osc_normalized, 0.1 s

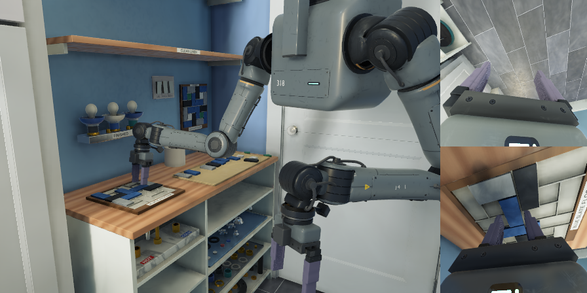R 397 -600 49, 14 7 -99, -44 90 0, 45. L 268 218 55, 9 5 -99, 2 100 5, 94. Base. Camera 677 685 465, -45 -87 -21, -89 46 0

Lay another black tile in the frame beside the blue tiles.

[-0.108, -0.056, 0.009, 0.000, 0.000, -0.099, 0.05, 0.000, 0.000, 0.000, 0.000, 0.000, 0.000, -1.00, 0.000, 0.000, 0.000]
